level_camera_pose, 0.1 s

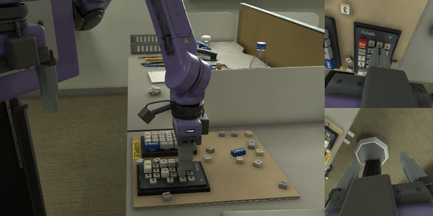R -205 196 420, 0 100 0, -57 0 -82, 94. L 49 409 617, 0 100 0, 9 0 -100, 4. Base. Camera 466, 0 40 91, 100 1 0
R449549355500600500443500418094 L512602404500600500509500400004 B500500500

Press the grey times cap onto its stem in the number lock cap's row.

L512603404500600500509500400007
